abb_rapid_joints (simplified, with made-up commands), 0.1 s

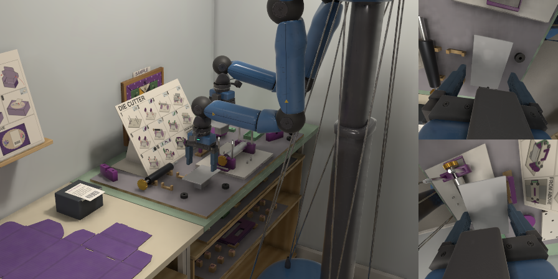R joints -30 8 99 2 -108 -52, 424 -12 176, -3 2 -100, 99 -13 -3, 83. L joints 8 -12 108 0 -95 -98, 356 254 101, 0 0 -100, -100 0 0, 94. Torso joints 831. Base. Camera -625 1845 1001, 47 -79 -39, -86 -52 1
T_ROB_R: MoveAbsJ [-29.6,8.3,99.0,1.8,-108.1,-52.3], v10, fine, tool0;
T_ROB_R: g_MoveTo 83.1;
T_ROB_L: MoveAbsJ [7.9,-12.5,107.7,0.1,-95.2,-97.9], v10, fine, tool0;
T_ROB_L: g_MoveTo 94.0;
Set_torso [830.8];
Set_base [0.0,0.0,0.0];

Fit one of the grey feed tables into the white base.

T_ROB_R: MoveAbsJ [-32.6,7.0,92.9,0.9,-100.4,-55.9], v300, fine, tool0;
T_ROB_R: g_MoveTo 73.1;
T_ROB_L: MoveAbsJ [7.7,-12.5,107.7,-0.1,-95.1,-97.7], v10, fine, tool0;
Set_base [0.0,0.1,0.0];
